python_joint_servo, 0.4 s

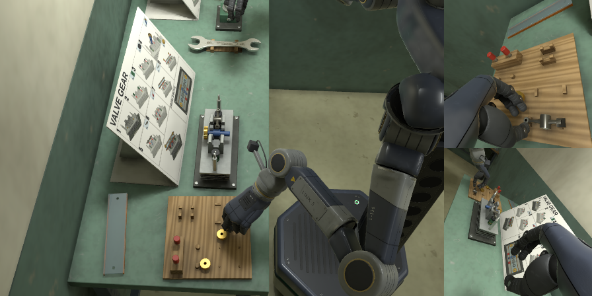R joints 77 55 -53 86 101 -98 -63, 431 -331 223, 12 27 -96, 37 88 29, 32, tips 15 24 124, 24 70 125, 6 70 125, -10 40 66, -21 39 59. L joints 70 57 -118 117 11 -85 94, 407 245 46, 0 0 -100, -84 -54 0, 17, tips 15 -31 124, 24 -62 126, 6 -63 125, -10 -40 66, -21 -40 59. Torso joints 666. Base. Camera 417 814 1217, 3 -56 -83, -100 -5 0
right.servo_j([1.343, 0.956, -0.934, 1.503, 1.762, -1.712, -1.108])
right.gripper.move(0.032)
right.move_thumb(0.015, 0.024, 0.124)
right.move_index(0.024, 0.070, 0.125)
right.move_middle(0.006, 0.070, 0.125)
right.move_ring(-0.010, 0.040, 0.066)
right.move_little(-0.021, 0.039, 0.059)
left.servo_j([1.215, 0.998, -2.052, 2.036, 0.193, -1.491, 1.639])
left.gripper.move(0.017)
left.move_thumb(0.015, -0.031, 0.124)
left.move_index(0.024, -0.062, 0.126)
left.move_middle(0.006, -0.063, 0.125)
left.move_ring(-0.010, -0.040, 0.066)
left.move_little(-0.021, -0.040, 0.059)
torso.move(0.666)
base.move(0.000, 0.000, 0.000)

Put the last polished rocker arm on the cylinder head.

right.move_thumb(0.015, 0.023, 0.125)
left.servo_j([1.224, 0.975, -2.091, 1.998, 0.156, -1.454, 1.654])
left.gripper.move(0.016)
left.move_ring(-0.010, -0.040, 0.067)
left.move_little(-0.021, -0.040, 0.060)
